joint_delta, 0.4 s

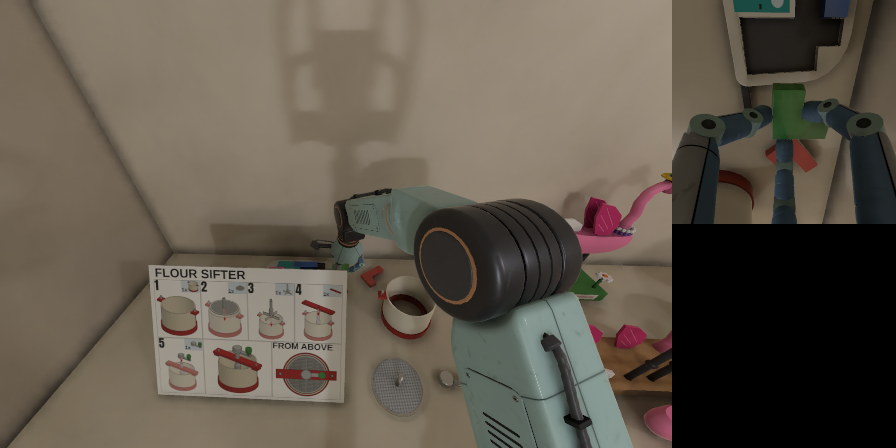R joints -18 30 82 -4 45 52, 572 188 76, 21 6 -98, 84 -53 15, 31, tips 0 -20 146, 23 13 147, -21 13 146. Torso joints 215. Base. Camera 63 210 628, 80 0 -60, 0 -100 0

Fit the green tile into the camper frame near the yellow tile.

R430604347441674562485t500506498i489495496m510497497 B500500500
